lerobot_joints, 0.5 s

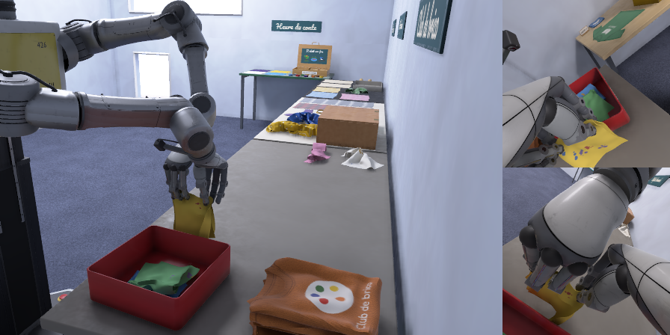R joints 72 38 -72 79 106 -54 -44, 699 -49 168, 0 1 -100, 3 100 1, 0, tips 17 39 134, 26 52 135, 9 55 136, -11 51 132. L joints 103 28 -134 86 22 22 70, 616 -56 169, 0 -1 -100, 3 100 -1, 0, tips 16 -38 135, 26 -54 136, 6 -54 136, -12 -52 132. Torso joints 785. Base. Camera 1094 -924 586, -29 90 -33, 95 32 3
{"right_j1.pos": 72.1, "right_j2.pos": 38.3, "right_j3.pos": -72.0, "right_j4.pos": 79.2, "right_j5.pos": 106.4, "right_j6.pos": -53.6, "right_j7.pos": -43.7, "right_grip.pos": 0, "right_thumb_x.pos": 16.6, "right_thumb_y.pos": 38.7, "right_thumb_z.pos": 134.5, "right_index_x.pos": 25.7, "right_index_y.pos": 52.1, "right_index_z.pos": 135.1, "right_middle_x.pos": 9.2, "right_middle_y.pos": 55.1, "right_middle_z.pos": 136.1, "right_ring_x.pos": -11.5, "right_ring_y.pos": 51.2, "right_ring_z.pos": 131.6, "left_j1.pos": 102.7, "left_j2.pos": 27.6, "left_j3.pos": -133.8, "left_j4.pos": 86.5, "left_j5.pos": 21.9, "left_j6.pos": 21.6, "left_j7.pos": 70.1, "left_grip.pos": 0, "left_thumb_x.pos": 16.4, "left_thumb_y.pos": -37.6, "left_thumb_z.pos": 134.6, "left_index_x.pos": 25.9, "left_index_y.pos": -53.6, "left_index_z.pos": 135.6, "left_middle_x.pos": 6.2, "left_middle_y.pos": -54.3, "left_middle_z.pos": 135.5, "left_ring_x.pos": -11.7, "left_ring_y.pos": -52.0, "left_ring_z.pos": 132.0, "t1.pos": 784.7, "forward.pos": 0.0, "left.pos": 0.0, "turn_left.pos": 0.0}

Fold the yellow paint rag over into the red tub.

{"right_j1.pos": 69.9, "right_j2.pos": 41.1, "right_j3.pos": -70.7, "right_j4.pos": 79.8, "right_j5.pos": 107.1, "right_j6.pos": -54.7, "right_j7.pos": -46.8, "right_grip.pos": 0, "right_thumb_x.pos": 20.5, "right_thumb_y.pos": 73.2, "right_thumb_z.pos": 119.4, "right_index_x.pos": 20.0, "right_index_y.pos": 34.4, "right_index_z.pos": 126.7, "right_middle_x.pos": 5.8, "right_middle_y.pos": 42.6, "right_middle_z.pos": 129.7, "right_ring_x.pos": -11.5, "right_ring_y.pos": 51.8, "right_ring_z.pos": 131.5, "left_j1.pos": 102.3, "left_j2.pos": 23.2, "left_j3.pos": -133.2, "left_j4.pos": 83.5, "left_j5.pos": 23.1, "left_j6.pos": 20.8, "left_j7.pos": 71.7, "left_grip.pos": 0, "left_thumb_x.pos": 20.4, "left_thumb_y.pos": -72.6, "left_thumb_z.pos": 118.7, "left_index_x.pos": 19.4, "left_index_y.pos": -34.9, "left_index_z.pos": 126.3, "left_middle_x.pos": 5.4, "left_middle_y.pos": -44.8, "left_middle_z.pos": 130.7, "left_ring_x.pos": -11.6, "left_ring_y.pos": -51.1, "left_ring_z.pos": 131.6, "t1.pos": 784.7, "forward.pos": 0.0, "left.pos": 0.0, "turn_left.pos": 0.0}
